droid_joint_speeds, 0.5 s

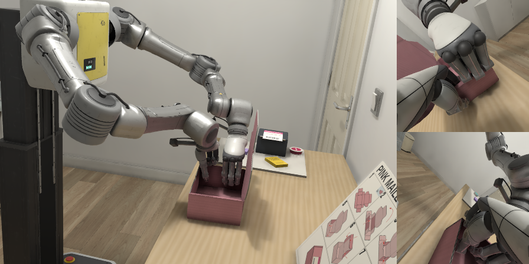R joints 51 50 -70 112 82 -38 -37, 546 -54 51, 13 18 -98, -11 98 16, 1, tips 14 21 134, 21 38 76, 6 39 76, -10 36 72. L joints 62 31 -76 91 75 -44 -18, 619 -44 31, 6 1 -100, -7 100 0, 5, tips 17 -41 133, 25 -62 135, 6 -62 134, -11 -62 131. Torso joints 811. Base. Camera 753 -1254 559, -19 94 -30, 97 23 9

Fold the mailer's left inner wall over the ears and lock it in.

[0.00, -0.01, 0.00, -0.02, 0.01, 0.00, -0.02, 0.99, 0.000, 0.000, 0.000, -0.001, 0.002, 0.011, -0.001, 0.000, 0.012, 0.000, 0.000, 0.000, 0.00, 0.00, 0.00, -0.01, 0.01, 0.00, -0.01, 1.00, 0.000, 0.000, 0.000, 0.000, 0.000, 0.000, 0.000, 0.000, 0.000, 0.000, -0.001, 0.002, -0.001, 0.000, 0.000, 0.000]
